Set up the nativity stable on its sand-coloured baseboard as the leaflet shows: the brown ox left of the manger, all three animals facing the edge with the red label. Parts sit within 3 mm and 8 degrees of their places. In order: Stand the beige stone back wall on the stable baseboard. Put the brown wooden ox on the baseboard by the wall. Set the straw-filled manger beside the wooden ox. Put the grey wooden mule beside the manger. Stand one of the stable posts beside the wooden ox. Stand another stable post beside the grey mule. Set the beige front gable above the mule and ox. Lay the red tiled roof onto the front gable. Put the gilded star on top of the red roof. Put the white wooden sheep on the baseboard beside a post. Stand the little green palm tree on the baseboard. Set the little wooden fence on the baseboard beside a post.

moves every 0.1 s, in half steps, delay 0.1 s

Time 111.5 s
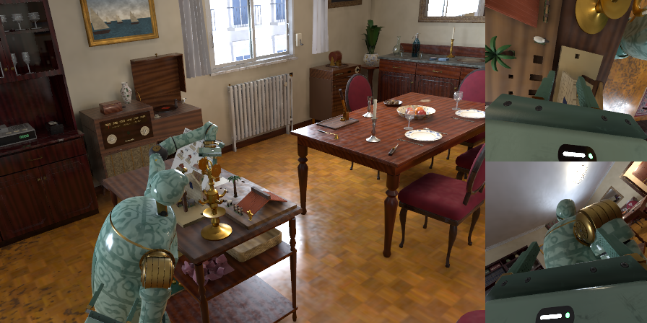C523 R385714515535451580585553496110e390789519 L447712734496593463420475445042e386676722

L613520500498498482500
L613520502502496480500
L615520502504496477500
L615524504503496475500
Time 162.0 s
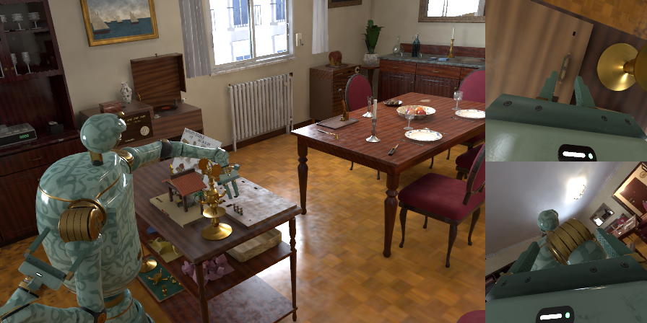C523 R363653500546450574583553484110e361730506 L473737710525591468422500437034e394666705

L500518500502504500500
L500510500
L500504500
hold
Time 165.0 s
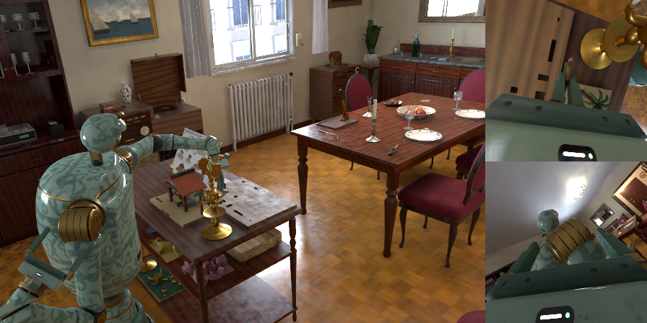C523 R362653499546450574583553484110e361730506 L455720716519591462421491439007e378657712

L416444539490500515500
L416444541489500513500
L416446541491500513500
L416450543493500511500
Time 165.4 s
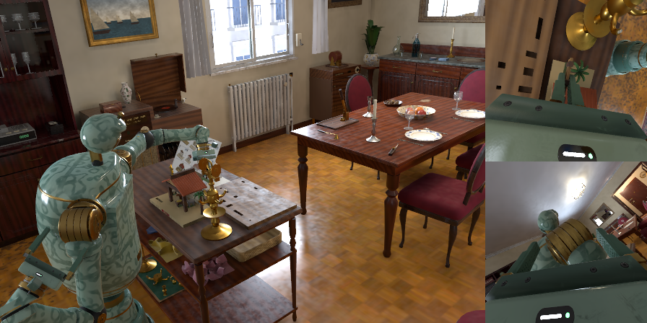C523 R362653500546450574583553484110e361730506 L434707725509589455423478441007e365653714

L417454547493500509500
L413462550495502507500
L411472554
L411484556
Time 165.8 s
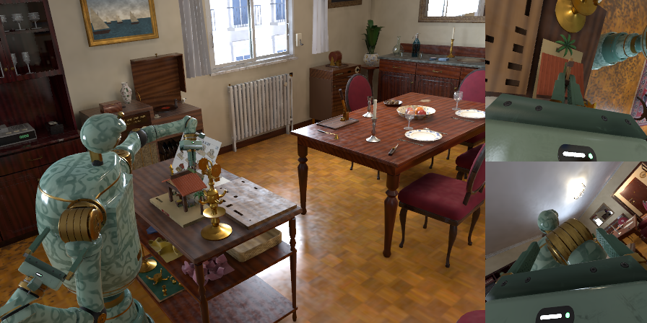C523 R362653500546450574583553484110e361730506 L418698734505587452424472442007e360652714

L411496556502500498500e468502501
L409506552504500496500e459504496
L409516548505500493500
L408528538507500491500
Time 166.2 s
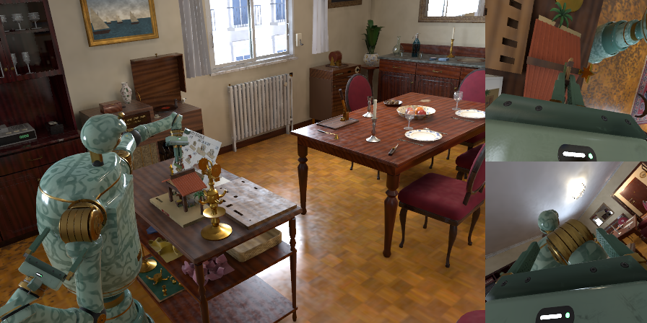C523 R362653500546450574583553484110e360730505 L399697746507588453423474441007e352652714

L408540528509500489500
L411548516509502489500e425520480
L414556505509502489500
L426568500509500489500
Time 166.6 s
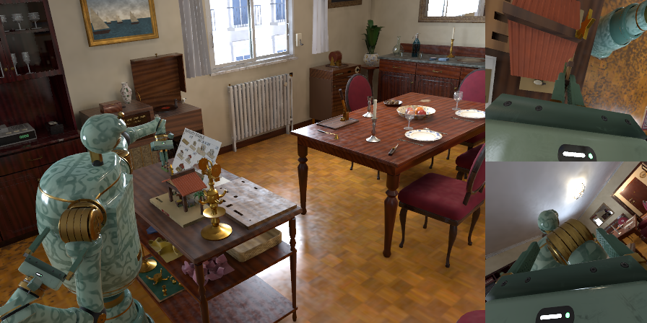C523 R362653500546450574583553484110e361730505 L376707753514590459421486440007e334655710

L438578499509500489500
Re498500500 L456588503509500489500e466552480
L475596509509498489500e489560487
L495600511507498493500e512556495
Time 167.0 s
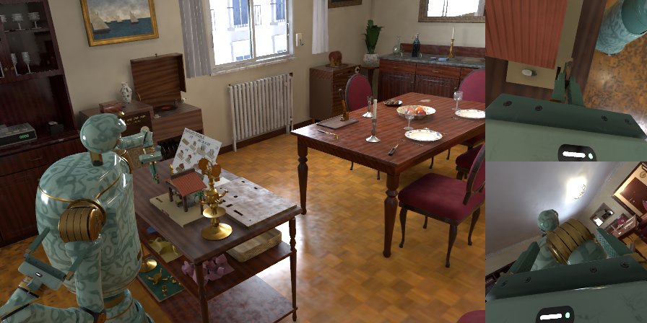C523 R362653499546450574583553484110e360730506 L365723753521591464420495440007e327662706

L509596511506498495500e530552501
L511576507
L506550503
L502528502502500500500
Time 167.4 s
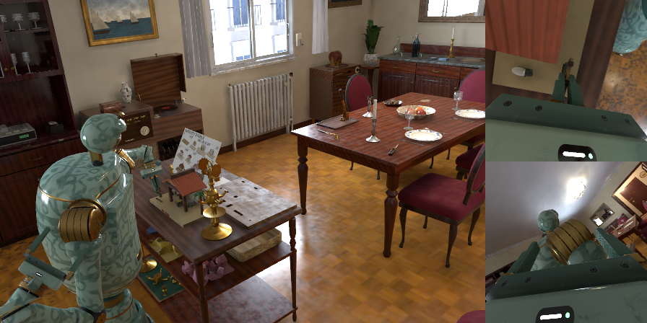C523 R362653500546450574583553484110e360730506 L366744755526591467421500439007e332674706

L500512502
L498504500
hold
hold
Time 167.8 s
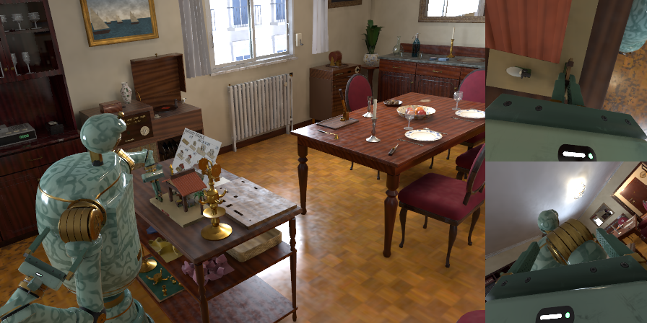C523 R362653500546450574583553484110e360730506 L366748756526591468421501439007e334676706

L500500500
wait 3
L500500498
L498504498
L498508500
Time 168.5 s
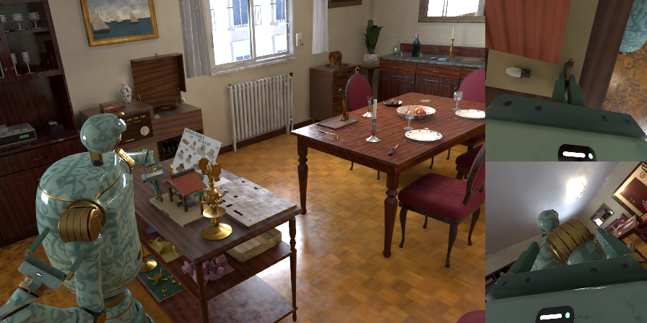C523 R362653500546450574583553484110e360730506 L366748755526591468421501439007e334676706

L500510500
L500510500
L500510500
L500510500
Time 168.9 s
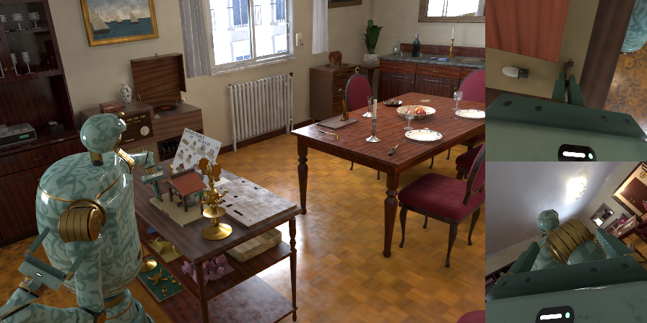C523 R362653499546450574583553484110e360730506 L366751755526591468421501439007e336677706

L500510500
L500510500
L500510500
L500506500
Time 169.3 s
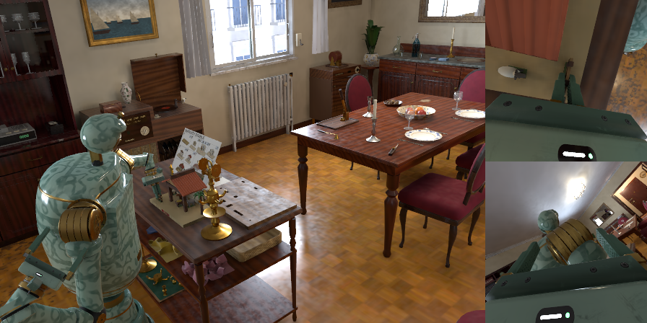C523 R362653500546450574583553484110e360730506 L366753755526591468421501439007e337678706

hold
hold
L500502500500500500514
hold
hold
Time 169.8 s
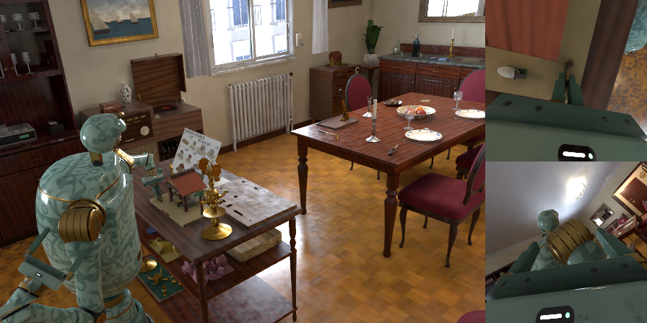C523 R362653499546450574583553484110e360730506 L366753755526591468421501439020e337679706

hold
L498488502
L493462509
L489434513
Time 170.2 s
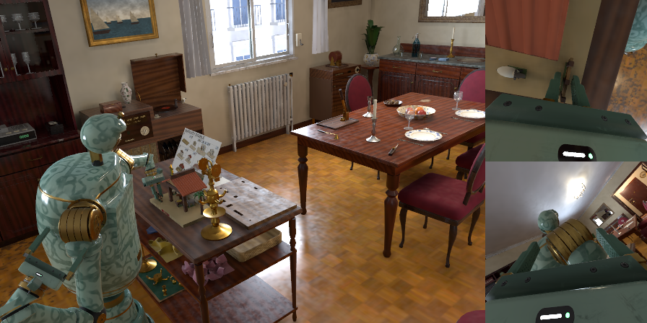C523 R362653500546450574583553484110e360730506 L366753756526591468421501439021e337678706

L488416515
L488408515e483454506
L488406515e486454503
L490414515e494454505
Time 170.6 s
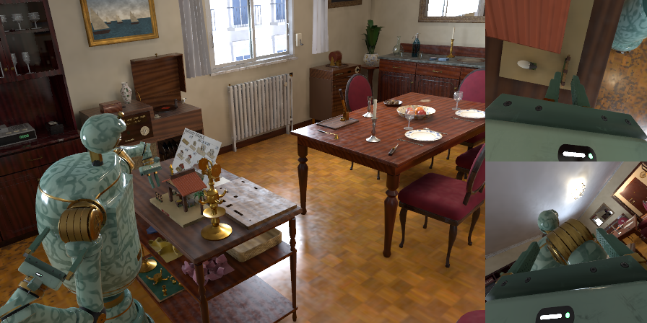C523 R362653499546450574583553484110e360730506 L363736759526591468421501439021e333669708

L493434511e503466508
L495456507
hold
L500494500
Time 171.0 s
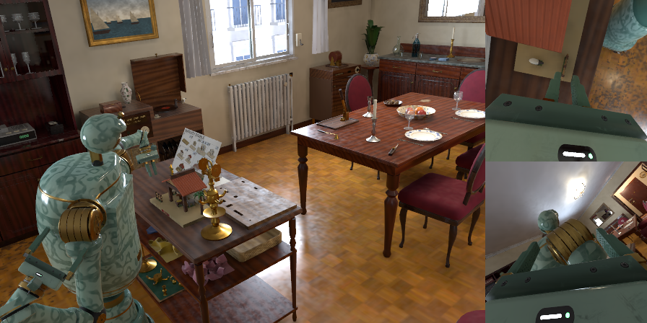C523 R362653500546450574583553484110e360730506 L361721762526591468421501439021e332661709

hold
hold
hold
hold
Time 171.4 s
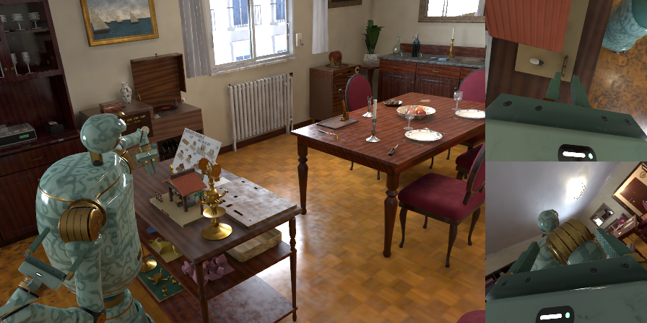C523 R362653500546450574583553484110e360730506 L361720762526591468421501439021e332661709

hold
hold
hold
hold
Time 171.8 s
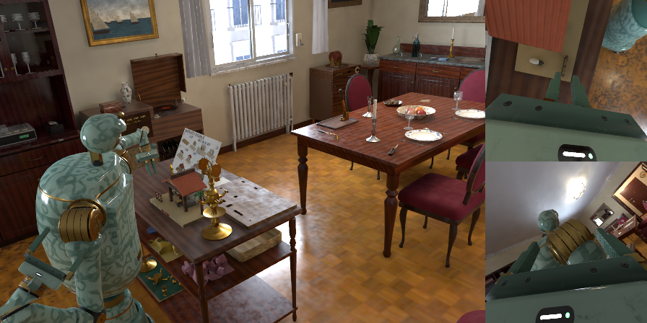C523 R362653500546450574583553484110e360730506 L361720762526591468421501439021e332661709

hold
hold
hold
hold
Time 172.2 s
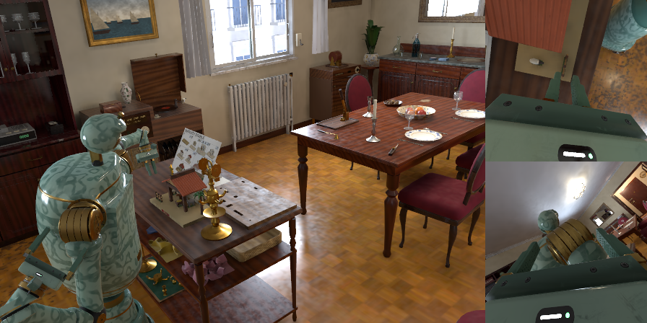C523 R362653500546450574583553484110e360730506 L361720762526591468421501439021e332661709

done
